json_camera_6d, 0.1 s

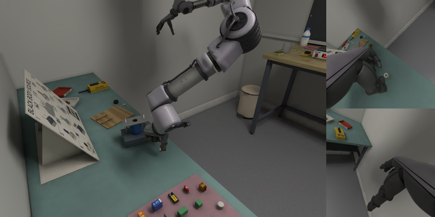R 18 -563 1484, 2 86 51, -97 -11 23, 96, tips 15 -12 123, 26 105 124, 5 106 125, -16 106 122, -40 102 103. L -12 148 800, 2 86 51, 38 47 -80, 14, tips 16 -27 108, 23 -67 109, 5 -44 75, -11 -40 66, -27 -38 60. Base. Camera 564, -2 -86 -51
{"right": {"position": [0.018, -0.563, 1.484], "rotation": [-0.255, 0.497, -0.830, -0.967, -0.111, 0.231], "gripper": 0.096, "thumb": [0.015, -0.012, 0.123], "index": [0.026, 0.105, 0.124], "middle": [0.005, 0.106, 0.125], "ring": [-0.016, 0.106, 0.122], "little": [-0.040, 0.102, 0.103]}, "left": {"position": [-0.012, 0.148, 0.800], "rotation": [0.927, -0.208, 0.313, 0.376, 0.467, -0.801], "gripper": 0.014, "thumb": [0.016, -0.027, 0.108], "index": [0.023, -0.067, 0.109], "middle": [0.005, -0.044, 0.075], "ring": [-0.011, -0.040, 0.066], "little": [-0.027, -0.038, 0.060]}, "base": [0.000, 0.000, 0.000]}

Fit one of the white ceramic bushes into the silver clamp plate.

{"right": {"position": [0.018, -0.563, 1.484], "rotation": [-0.255, 0.496, -0.830, -0.967, -0.111, 0.231], "gripper": 0.096, "thumb": [0.015, -0.012, 0.123], "index": [0.026, 0.105, 0.124], "middle": [0.005, 0.106, 0.125], "ring": [-0.016, 0.106, 0.122], "little": [-0.040, 0.102, 0.103]}, "left": {"position": [-0.011, 0.166, 0.810], "rotation": [0.927, -0.208, 0.313, 0.375, 0.466, -0.801], "gripper": 0.014, "thumb": [0.015, -0.027, 0.108], "index": [0.022, -0.067, 0.110], "middle": [0.005, -0.044, 0.075], "ring": [-0.011, -0.040, 0.066], "little": [-0.027, -0.038, 0.059]}, "base": [0.000, 0.000, 0.000]}
